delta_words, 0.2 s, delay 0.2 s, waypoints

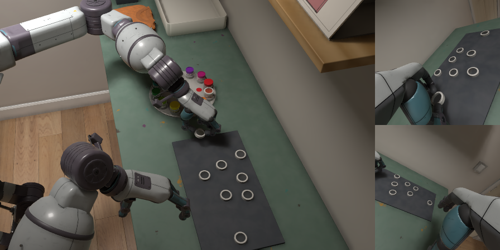R -80 861 495, 0 100 0, 100 0 6, 119, tips 21 -14 152, 30 130 154, 6 130 155. L 48 1027 888, 2 100 0, -96 2 26, 16, tips 25 -33 133, 26 -83 135, 9 -55 79. Base. Camera 1088, 0 74 67, 100 0 0

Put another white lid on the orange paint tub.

R right 0 tipaway 0t500500500i500500500 L right 5 up 5 away 81 cw 1 close 14t500487496i502512495m500500500 B500500500
